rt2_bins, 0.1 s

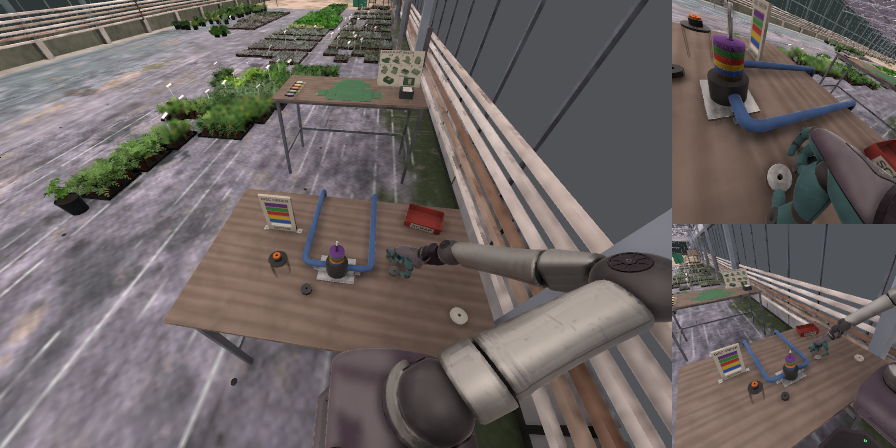R 473 -28 28, -17 22 -96, 81 59 -1, 31, tips 15 15 107, 16 79 108, 6 43 74, -10 40 66, -21 39 59. Base. Camera 20 159 778, 66 5 -75, 8 -100 0

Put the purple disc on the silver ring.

0 128 128 128 128 128 128 172 128 128 128 128 128 128 128 128 128 128 128 128 128 128 128 128 128 128
